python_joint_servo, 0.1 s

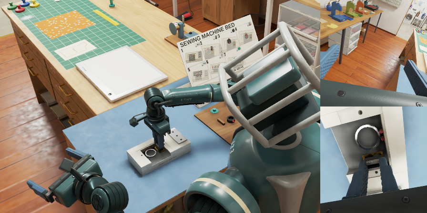R joints 74 17 -74 76 -108 97 -20, 526 -67 65, 0 -1 -100, 97 -26 0, 20. L joints -4 63 55 138 -117 74 31, 398 415 404, 99 5 -17, 6 -100 7, 110. Torso joints 406. Base. Camera -286 704 1082, 57 -56 -60, -74 -67 -8
right.servo_j([1.290, 0.293, -1.287, 1.321, -1.887, 1.701, -0.341])
right.gripper.move(0.020)
left.servo_j([-0.072, 1.105, 0.962, 2.410, -2.049, 1.284, 0.549])
left.gripper.move(0.110)
torso.move(0.406)
base.move(0.000, 0.000, 0.000)

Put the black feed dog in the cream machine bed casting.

right.servo_j([1.282, 0.293, -1.292, 1.317, -1.893, 1.691, -0.344])
right.gripper.move(0.000)
